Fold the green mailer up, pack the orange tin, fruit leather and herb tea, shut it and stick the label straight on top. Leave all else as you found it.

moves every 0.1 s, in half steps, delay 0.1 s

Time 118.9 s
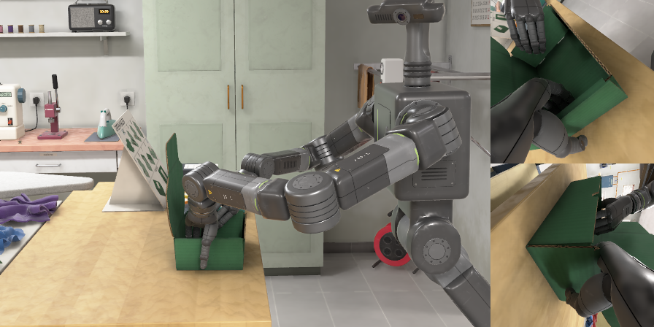C511 R477637743431572495497491400014t511536621i520566624m505565624r488565622l473567609e559602826 L477640686489599490497490401049t515484625i521416626m504423625r488423622l473421610e532588613

Rt507518494i500488497 Li501504500
Rt507519493m500494498 Li501505500
Rt507520493i500487496r500496499 Li500506500
Li500507500
Rt507521492i500486496r500495499 Li500508500
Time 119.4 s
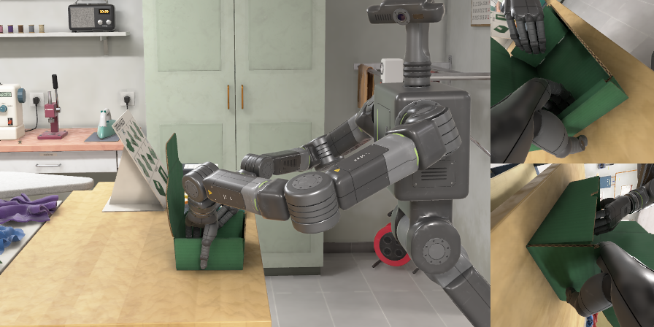C511 R477637743431572494497490401013t510537621i520565624m504565624r488563622l473565609e559602827 L477640686489599490497490401049t515484625i521417626m504423625r488423622l473421610e532589613

Rt508522491m500494498 Li501509500
R492530500t508523491i500485496m500493498 Li501509499
R492530500506500495500t508524490r500497499 Li501510499
R492530498509500497500 Li500510499
R491530495509500497500
R491530495509502497500t508523491 Li500508500
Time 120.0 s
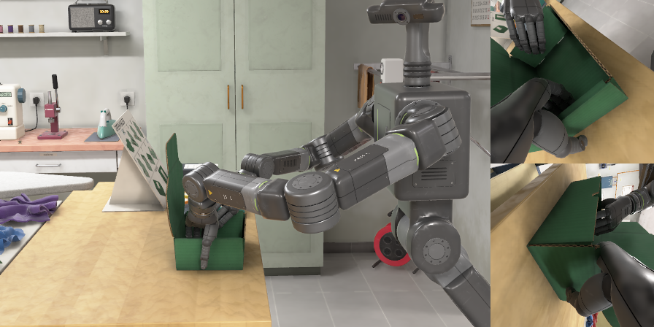C511 R477637743431572496498492400012t510537621i520565624m504564624r487563622l473565609e559602826 L477640686489599490497490401046t515484625i521422625m504423625r488423622l473421610e532589613

R492530493507502496500t507520492i500487496m500495498
R493530494507500496500t506513496i500492498m500497499r501499499 Li500502501
R495532494509500497500t505508498i500495499m500499499 Li500500501
R495536494511500497500t502504499i500498500m501500500r500501500 Li500499501
R495540496511500497500t504496502i501504501m500502501 Li501497501
